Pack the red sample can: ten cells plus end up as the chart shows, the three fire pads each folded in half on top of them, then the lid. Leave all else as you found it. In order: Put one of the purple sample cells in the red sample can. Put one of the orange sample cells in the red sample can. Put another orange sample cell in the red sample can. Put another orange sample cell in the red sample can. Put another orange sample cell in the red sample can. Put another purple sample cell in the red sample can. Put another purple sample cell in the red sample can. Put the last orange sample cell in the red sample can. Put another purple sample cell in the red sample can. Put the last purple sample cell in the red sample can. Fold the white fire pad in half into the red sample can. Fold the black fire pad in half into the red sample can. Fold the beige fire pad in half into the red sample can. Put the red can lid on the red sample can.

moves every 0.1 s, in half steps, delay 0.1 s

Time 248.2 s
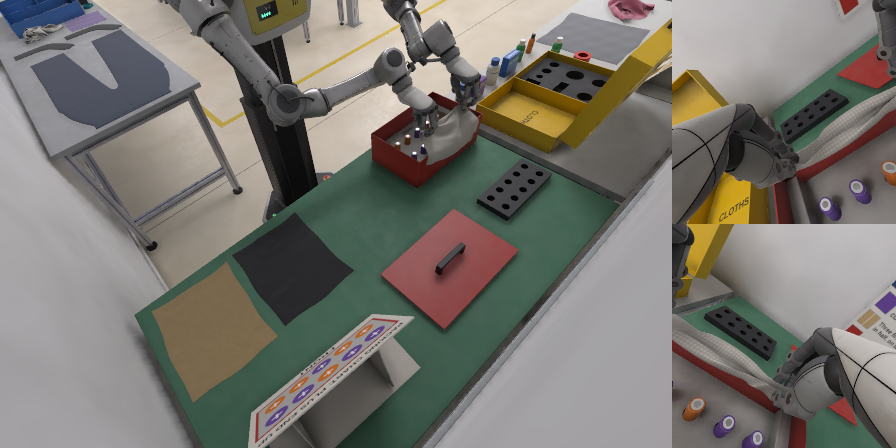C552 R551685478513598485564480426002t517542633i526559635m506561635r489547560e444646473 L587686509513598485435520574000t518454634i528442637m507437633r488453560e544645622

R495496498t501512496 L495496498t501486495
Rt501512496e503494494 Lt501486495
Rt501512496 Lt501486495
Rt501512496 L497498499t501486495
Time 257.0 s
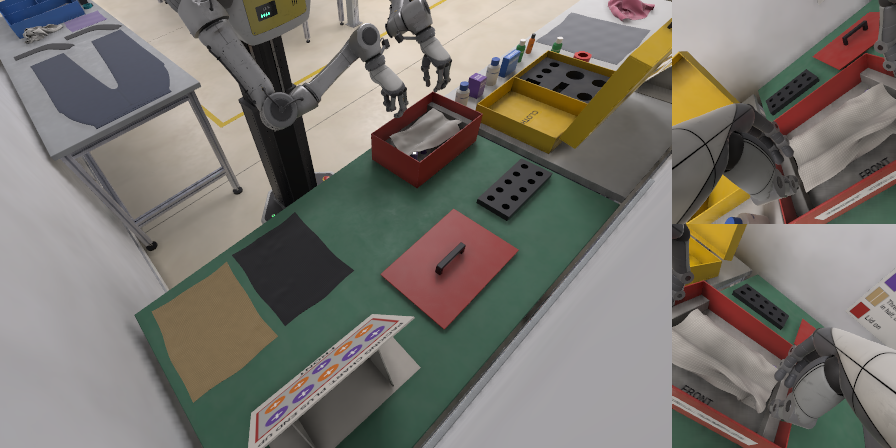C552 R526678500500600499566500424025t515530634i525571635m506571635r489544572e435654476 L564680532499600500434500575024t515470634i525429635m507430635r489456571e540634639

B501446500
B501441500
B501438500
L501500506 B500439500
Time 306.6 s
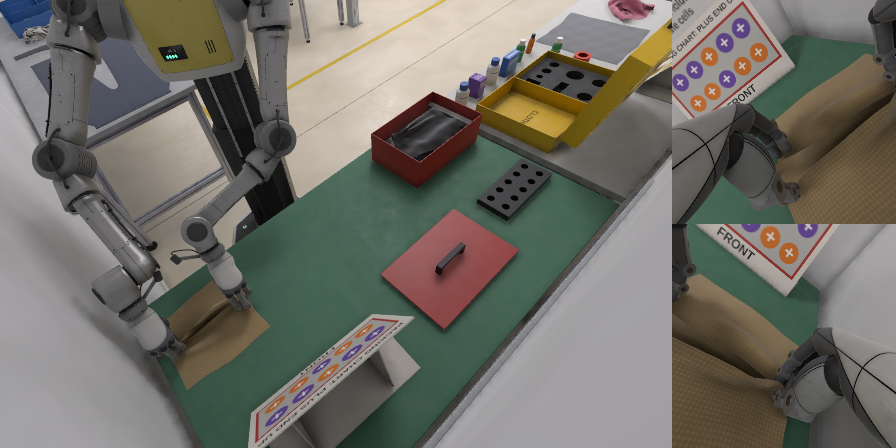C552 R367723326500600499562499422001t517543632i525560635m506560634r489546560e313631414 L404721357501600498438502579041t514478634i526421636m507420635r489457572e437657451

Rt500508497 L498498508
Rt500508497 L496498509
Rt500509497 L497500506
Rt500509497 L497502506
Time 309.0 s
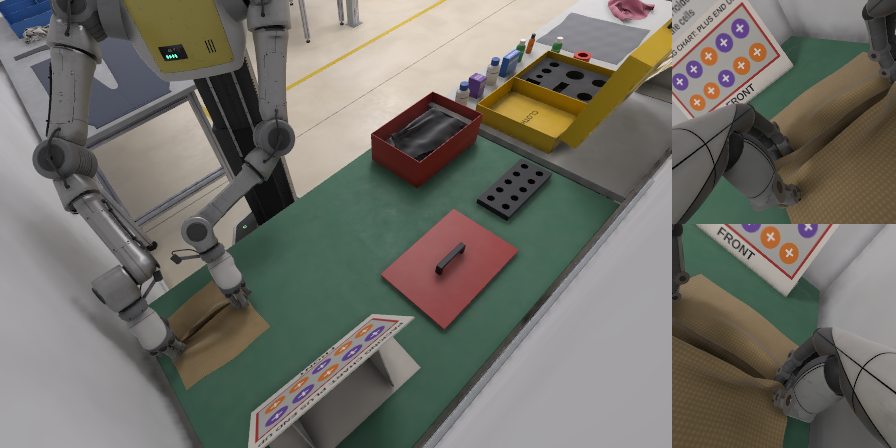C552 R367723326500600499562499422001t517543632i525560635m506560634r489546560e314631414 L403723358502600497439504579035t513482635i526431636m507430635r489457572e436657452

Rt500508497 L510504497i500506500m500505500
Rt500509497 L510504497t501494499i500506500m500505500
Rt500508497 L509504495498500497500i500506500m500505500
Rt500508497 L509504495i500506499m500505500
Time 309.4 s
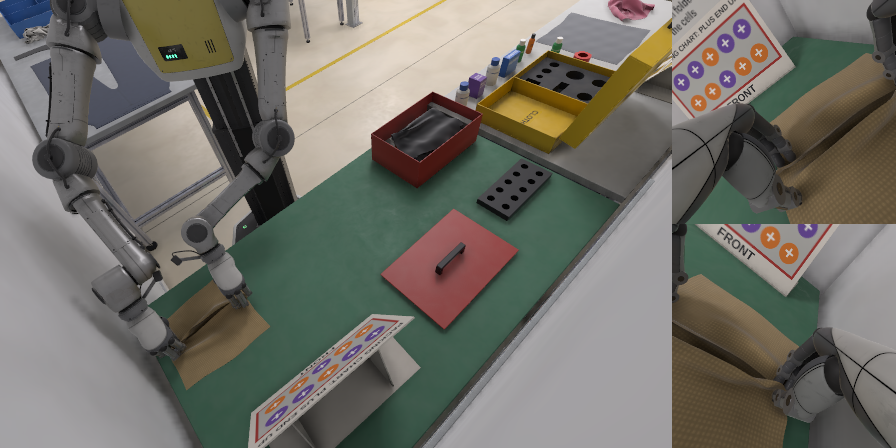C552 R367723326500600499562499422001t517543632i525560635m506560634r489546560e314631414 L404723356503600496438505578032t513486635i526439636m507437635r489457572e436656451

Rt500508497 L510504497496500498500t501493500i500506500m500505500
Rt500509497 Li500506500m500505500
Rt500509497 Li500505500m500505500
Rt500509497 Li499505499m500505500
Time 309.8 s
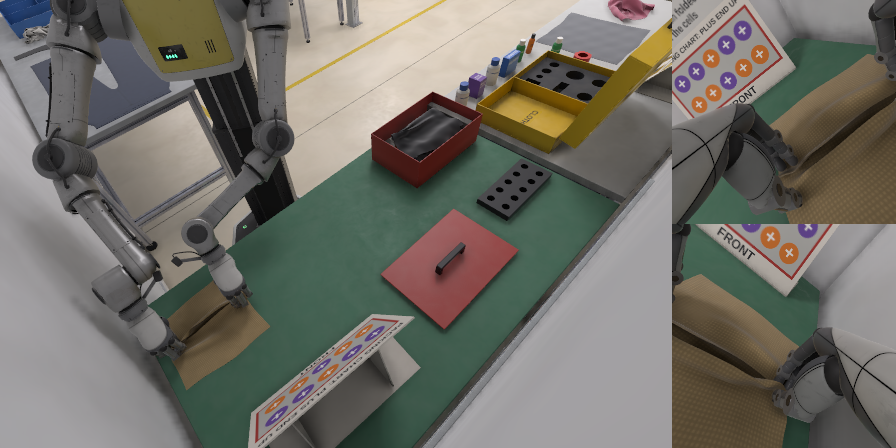C552 R367723326500600499562499422001t517543632i525559635m506560634r489546560e314631414 L404722356503600495438506578026t512486635i526445636m507442635r489457572e436656451

Rt500508497 Lm500505500
Rt500508497 Lt502490500i499501500m500501500
Rt500508497 Lt502483498i499502499m500503498r500500499
Rt500509497 Lt503477497i499504498m499505497r500500497
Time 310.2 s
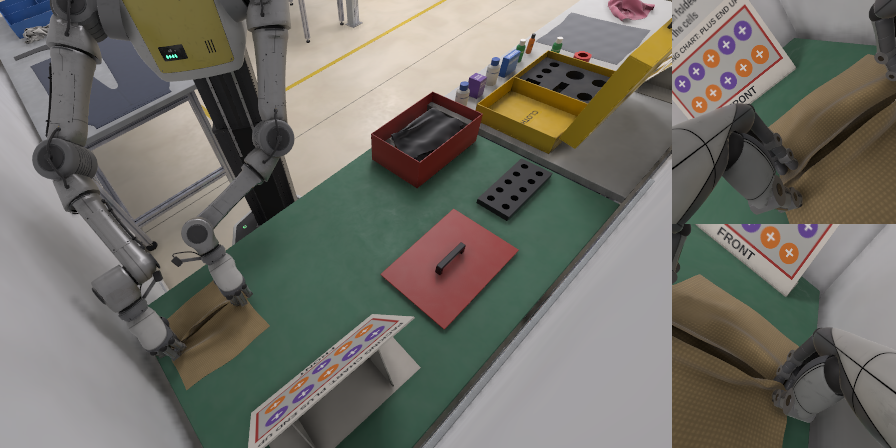C552 R367723326500600499562499422001t517543632i525559635m506560634r489546560e314631414 L404722356503600495438506578022t512486635i525449635m507446635r489457572e436656451

Rt500509497 Lt503475496i498506498m499506497
Rt500508497 Lt502481497m499505498r500500497
Rt500509497 Lt501488498i499503499m500504499r500500497
Rt500509497 Lt501488498m500504499r500500497
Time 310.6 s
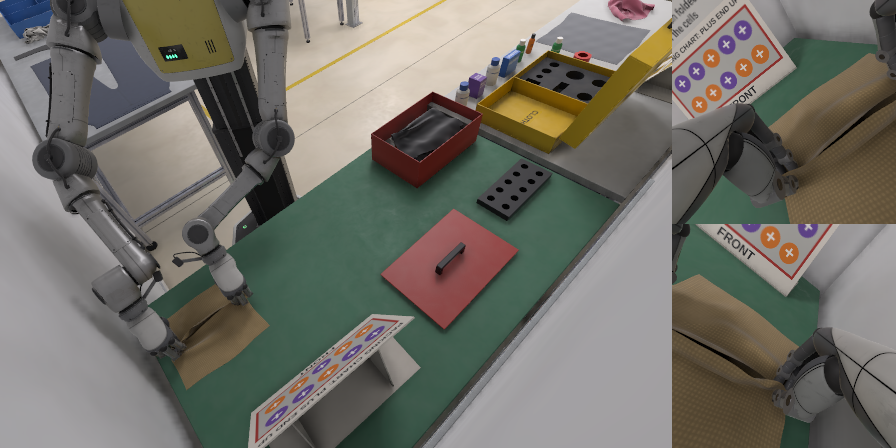C552 R367723326500600499562499422001t517543632i525559635m506560634r489546560e313631414 L405723356504600495438506578001t515470633i524453633m506451633r489457568e436656451

Rt500509497 Lt501488497m500505498r500500497
Rt500509497 Lt501487497r500499497
Rt500509497 Lt501486497r500499497
Rt500509497 Lt501486497m499504498r500499497
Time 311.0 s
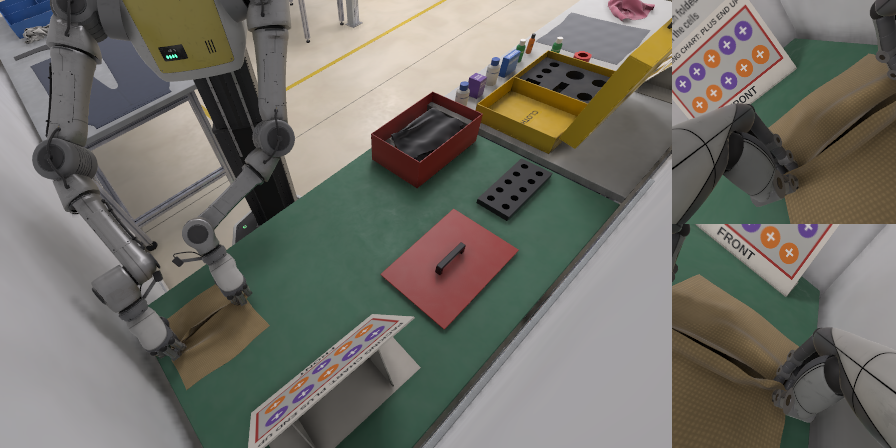C552 R367723326500600499562499422001t517543632i525559635m506560634r489546560e313631414 L405723356504600495438507578001t515469634i524453633m507452634r489456564e436656451

Rt500509497 L503502501t501486496
Rt500508497 L503500501t501486496r500499498
Rt500508497 Lt501486496
Rt500509497 Lt501486497r500498499
Rt500509497 Lt501486496
Rt500509497 Lt501486496
Rt500509497 Lt501486496
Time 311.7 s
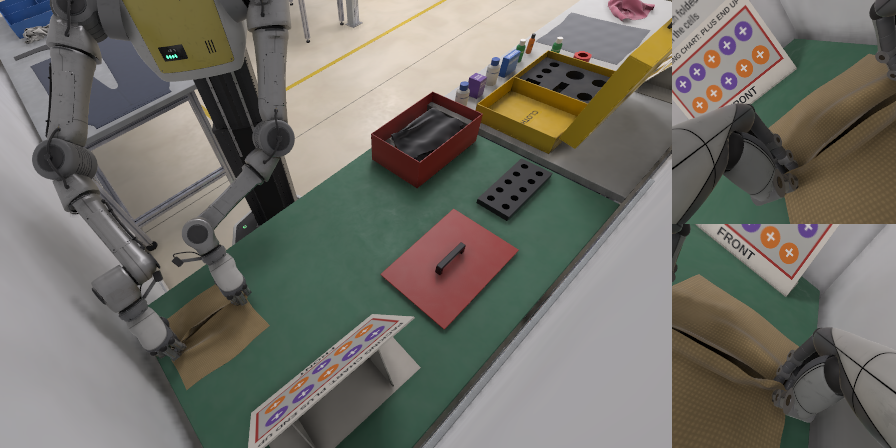C552 R367723326500600499562499422001t517543632i525559635m506560634r489546560e313631414 L405723356504600495438507578001t515469634i524452634m506452634r489453561e436656451

Rt500509497 Lt501486496
R500498504t500509497 L504498502t501486496
R500494504t500509497 L504496502t501486496
R500490504t500508497 L503492501t501486497
R501486506t500508497 L501488502t501486497
R503484505t500509497 L501486502501500502500t501487497
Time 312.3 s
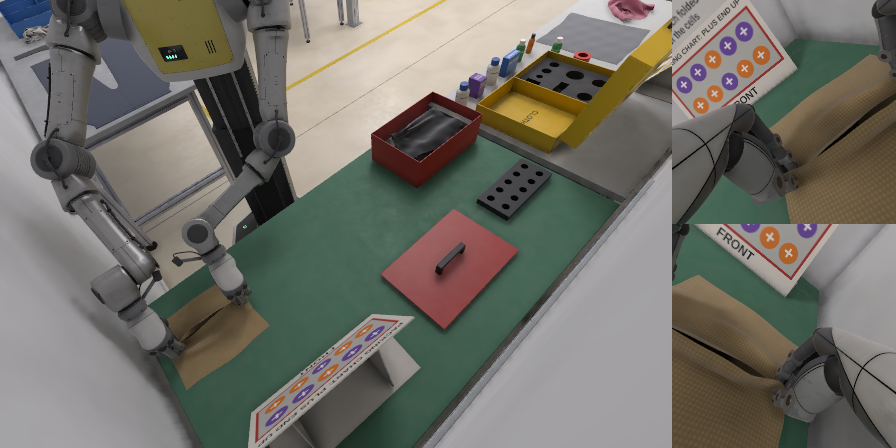C552 R367722326500600500562500422001t517543632i525559635m506559634r489546560e312631414 L405722356504600495438507578000t516468634i524452634m506451634r489453561e437657451

R501482506t500509497 L502484503t501487496
R503480505t500509497 L502482503501500502500t501487496
R503482505t500509497 L502484503503500501500t501487496
R505482504t500509497 L502484503503500501500t501487496
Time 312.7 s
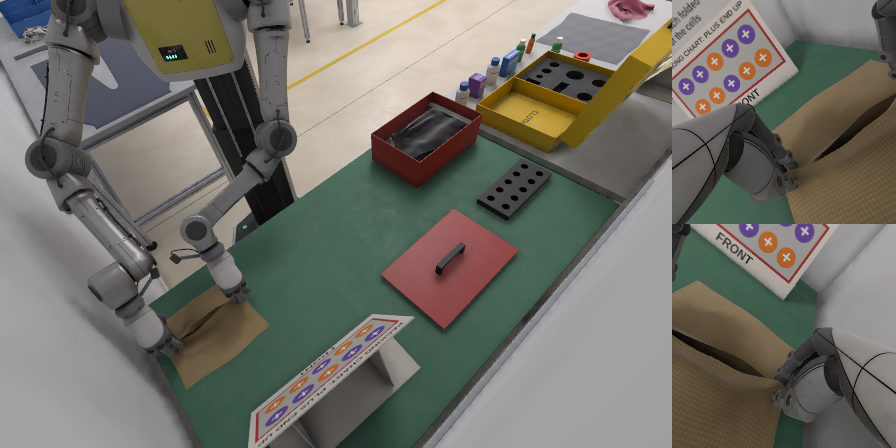C552 R367719326500600499562499422001t517543632i525559635m506559634r489546560e310630414 L405719356503600496438505578000t516468634i524452634m506451634r489453561e438657451

R502482503t500509497 L502484503501500502500t501487496
R503482505t500509497 L504484502502500503500t501487496
R502482508t500509497 L502484503t501487496
R504482507t500509497 L503482505503500501500t501487496
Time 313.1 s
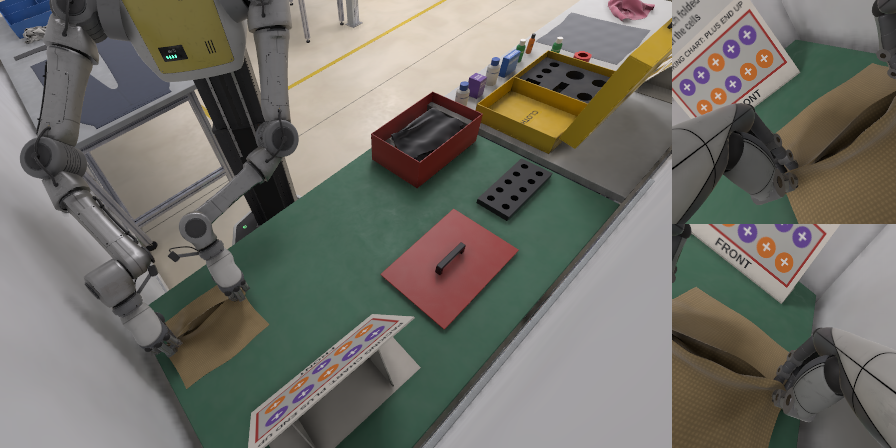C552 R368716326500600499562499421001t517543632i525560635m506560634r489546560e308629413 L405716356501600497438503578000t516468634i524452634m506451634r489453561e439657451

R504482507t500509497 L504484507503500501500t501487496
R504482507t500509497 L505484504t501487496
R504484507t500509497 L505486504501500502500t501487497e509494492
R504486507t500509497 L505486504t501487497
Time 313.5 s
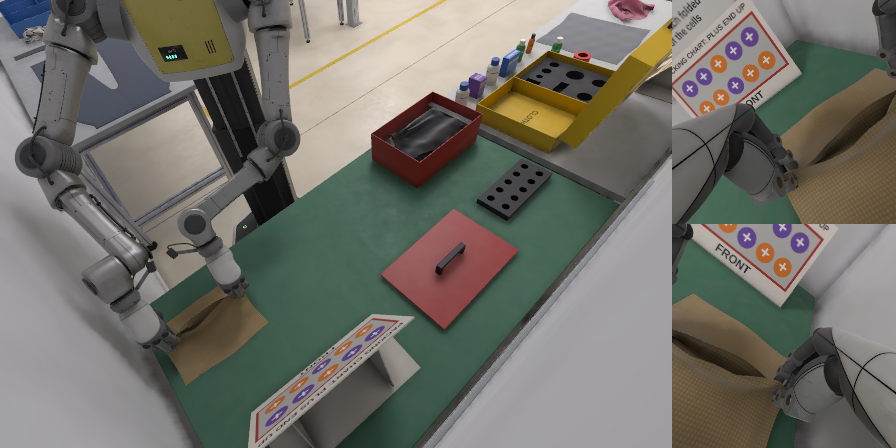C552 R368712327500600499562499421001t517543632i525560635m506560634r489546560e305628413 L406712357500600499438501578000t516468634i524452634m506452634r489453561e441657451

R504486507t500509497 L505486504503500501500t501487497
R504488507t500509497 L503488505t501487496
R504490507t500509497 L503490505t501487496
R503492505t500509497 Lt501487496
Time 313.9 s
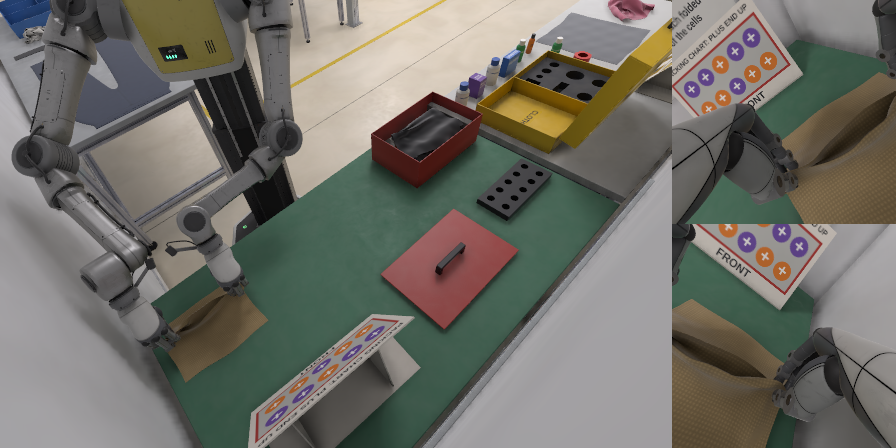C552 R369710328500600500562500422001t517543632i525560635m506560634r489546560e303627413 L406710357500600500438500578000t516468634i524452634m506451634r489453561e442657451

Rt500509497 Lt501487496
Rt500509497 Lt501487496
Rt500509497 Lt501487496
Rt500509497 Lt501487496
R502494503t500509497 L502494503t501487496
R503490505t500509497 L505490504t501487496
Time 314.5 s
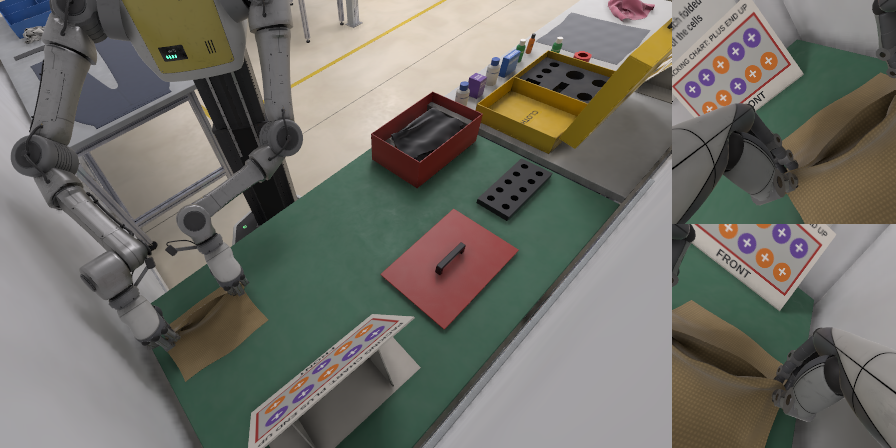C552 R369710328500600500562500422001t517543633i525560635m506560634r489546560e303627413 L406710357500600500438500578000t516468634i524452634m506452634r489453561e442657451

R505482509t500509497 L507484505t501487497
R508478509t500509497 L508478507t501487497
R510472510t500509497 L509472508t501487497
R511464512t500509497 L512466509t501487496
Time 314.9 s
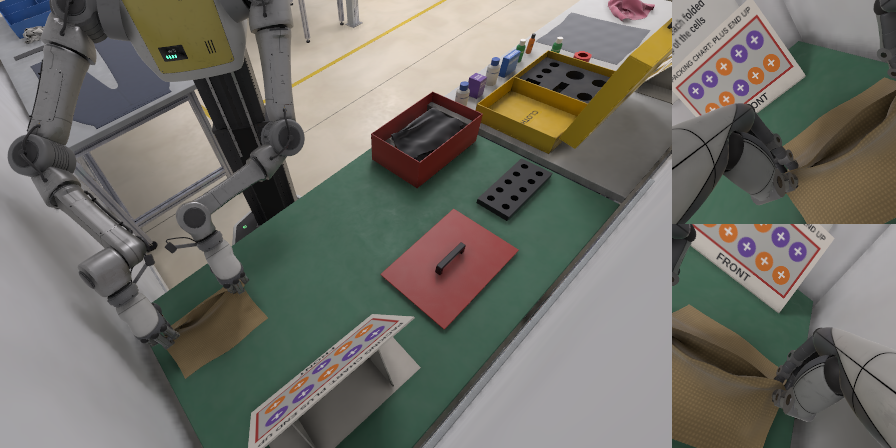C552 R369707328500600499562499421001t517543633i525560635m506560634r489546560e302627413 L407707358500600500438500578000t516468634i524452634m506451634r489453561e443657451

R513458515t500509497 L516460512t501487496
R518454515t500509497 L520454514t501487496
R523448517t500509497e495476487 L523448517t501487496
R527444519t500509497 L528444516t501487496
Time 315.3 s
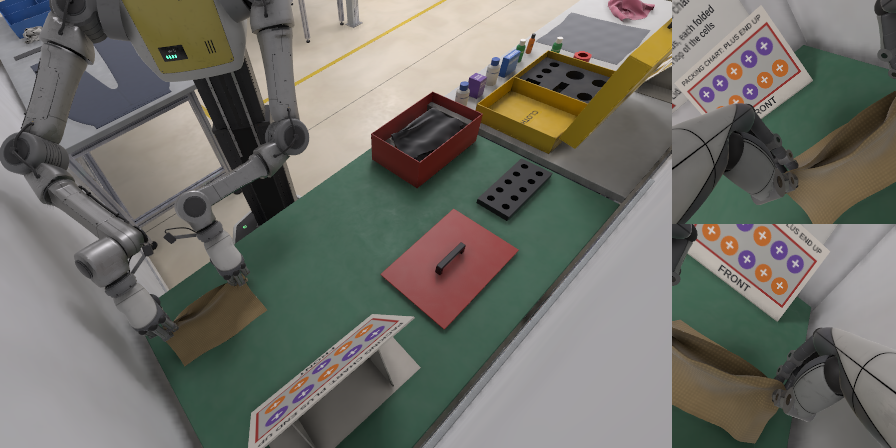C552 R372699331500600499562499421001t517543633i525560635m506560634r489546560e298624413 L410699360500600500438500579000t516468634i524452634m506451634r489453561e446658452

R531442522501502502500t500509497m500495498 L533444518500502500500t501487496e531496498
R534442527t500509497 L536444519t501487496e536494498
R535444529502506499500t500509497 L543444519502506499500t501487496
R536446530502508499500t500509497 L547446517502508499500t501487496
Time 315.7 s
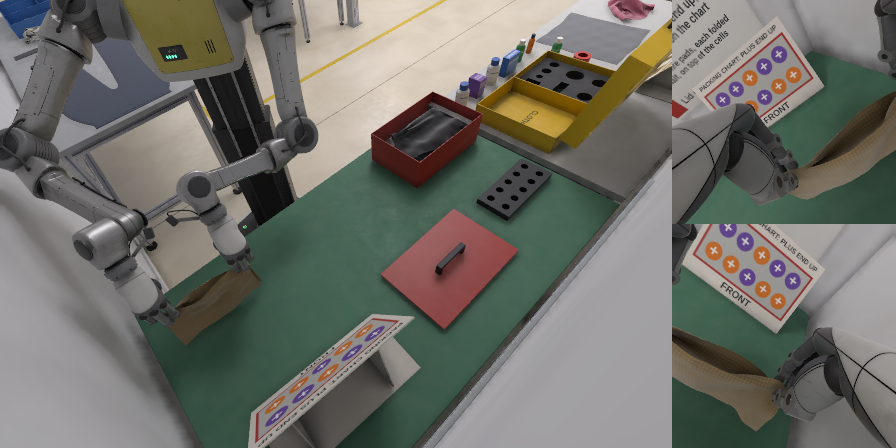C552 R378687335500600499561500421001t517543633i525560635m507559634r489546560e296620411 L417687363500600499439500579000t516468634i524452634m506451634r489453561e453658453

R538448531500510500500t500509497 L548450516500510500500t501487497
R539450533500512500500t500509497 L550452515500512500500t501487497
R543454535500512500500t500509497 L555454515502512499500t501487497
R547456533501512502500t500509497 L557456516502512499500t501487496
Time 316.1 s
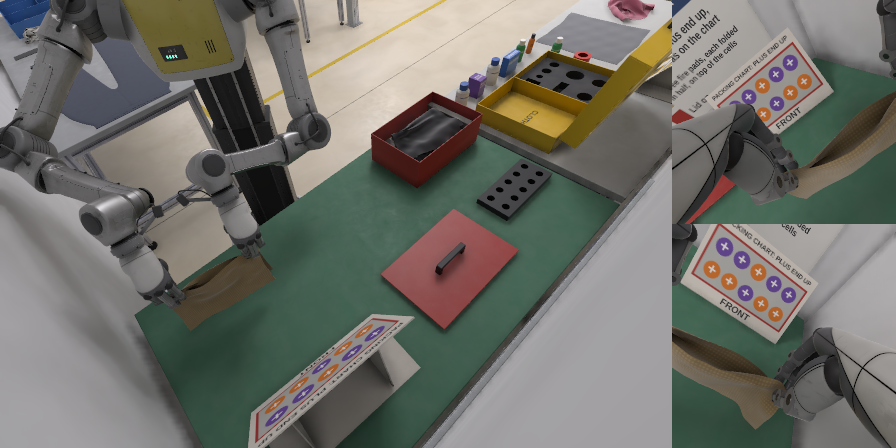C552 R387675342500600500554499416001t517543633i525560635m507559634r489546560e298619410 L428676367500600499446500584000t516468634i524452634m506451634r489453561e465657456

R549460534501512502500t500509497 L559460515500512500500t501487496e557488507
R552464535500512500500t500509497 L561464514500512500500t501487496
R554468534500512500500t500509497 L565468514500512500500t501487496
R555472533500512500500t500509497e549494486 L565472514501514502500t501487496
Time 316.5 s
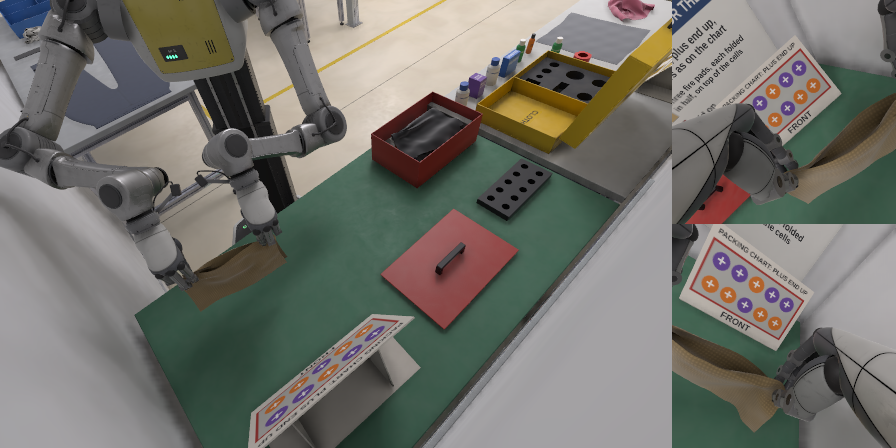C552 R396668348500600500547500412001t517543633i525560635m507559634r489546560e303619409 L439668369500600499453501588000t516468634i524452634m506451634r489453561e474655458

R556474535500514500500t500509497 L564474512500514500500t501487496
R556478535501514502500t500509497 L566476511500514500500t501487496
R557478536501514502500t500509497 L568478510500514500500t501487496
R557478536500514500500t500509497 L568478510500514500500t501487497
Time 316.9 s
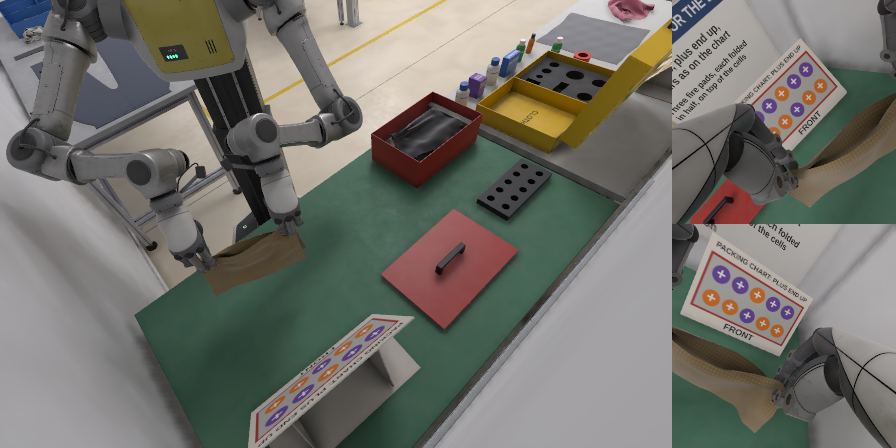C552 R408663355500600500538500407001t517543633i525560635m507559634r489546560e314619407 L453663371500600500462500593000t516468634i524452634m506451634r489453561e486653463

R556478535500516500500t500509497 L563478510500514500500t501487497
R554478534500516500500t500509497 L561478509500516500500t501487497
R551480533498514501500t500509497 L558480509500516500500t501487496e550472520
R546482532498514501500t500509497 L552480507500514500500t501487496
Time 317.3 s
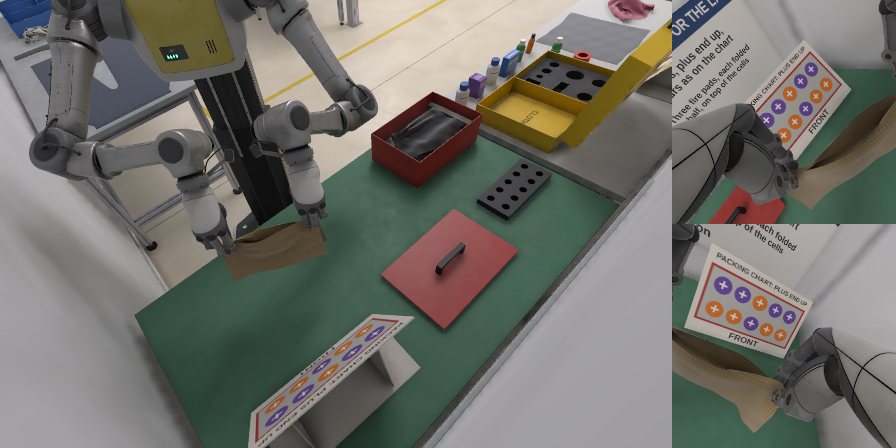C552 R421659362500600500527500404001t517543633i525560635m507559634r489546560e327620406 L468659373500600500473500596000t516468634i524452634m506451634r489453561e497649468

R539484528500512500500t500509497e553492500 L542482506500512500500t501487496
R534484524500510500500t500509497 L537484504500510500500t501487496
R527488519500510500500t500509497 L530486504500508500500t501487496
R523490519500508500500t500509497 L524488502499508498500t501487496
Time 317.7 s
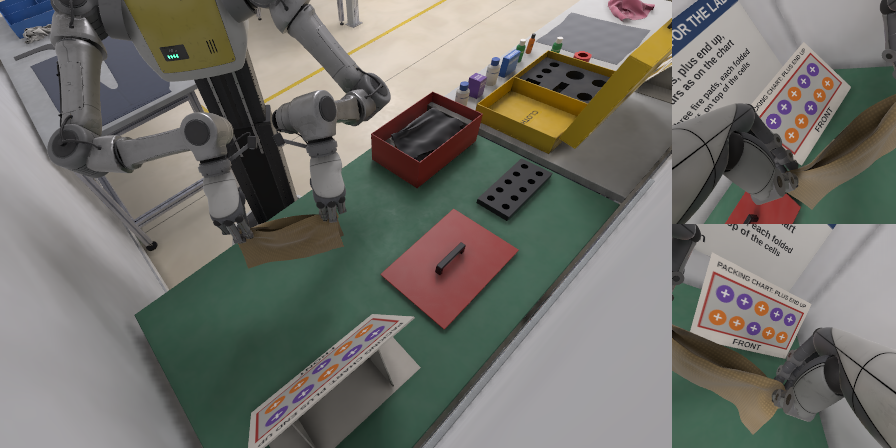C552 R431655368500600500517500401001t517543633i525560635m507559634r489546560e340619407 L479655374499600500483500599000t516468634i524452634m506451634r489453561e506643473

R516492516500506500500t500509497 L518492504499506498500t501487496
R510492510t500509497 L512494505500504500500t501487496
R504494507500502500500t500509497 L505494502t501487496
Rt500509497i499494498 Lt501487496
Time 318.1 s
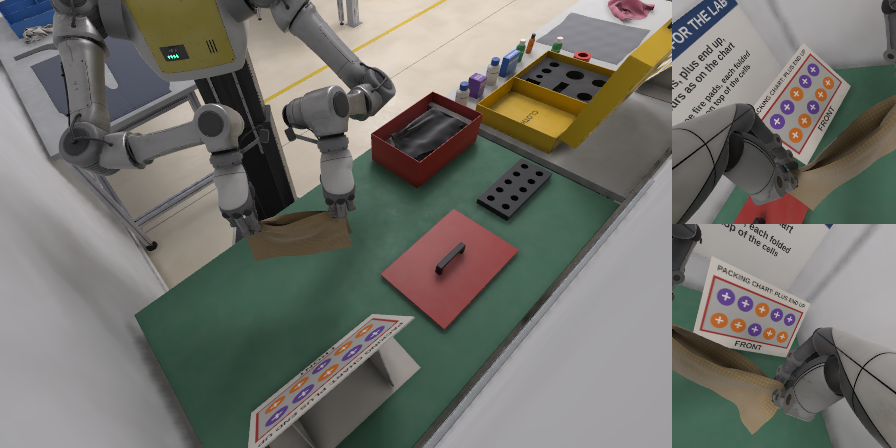C552 R435654370500600500513500401001t517543633i525560635m507559634r489546560e344619407 L483654374500600500487500599000t516468634i524452634m506451634r489453561e508642474

Rt500509497 L497498502t501487497
Rt500509497 Lt501487497
Rt500510497 Lt501487497
Rt500510497 Lt501487496
